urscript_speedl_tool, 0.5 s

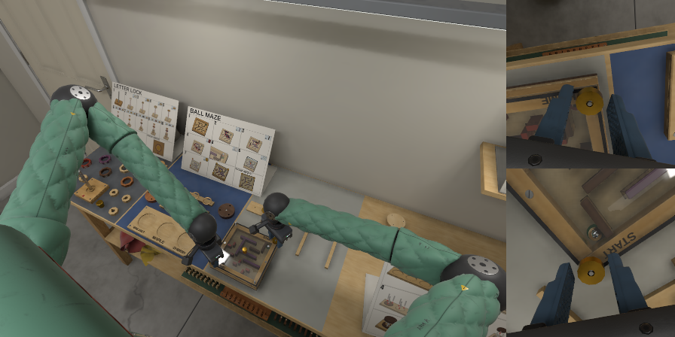R 49 938 521, 0 100 0, -61 0 79, 35. L -177 938 451, 0 100 0, -65 0 76, 35. Base. Camera 989, -3 73 69, 100 4 0

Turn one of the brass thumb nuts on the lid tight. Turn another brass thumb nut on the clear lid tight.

speedl(in_tool([0.001, 0.000, 0.000, -0.01, 0.01, -2.09]), a=5) # right
rq_move(173) # right
speedl(in_tool([0.000, -0.001, 0.000, 0.00, -0.01, -2.09]), a=5) # left
rq_move(173) # left
set_base([0.000, 0.000, 0.000])
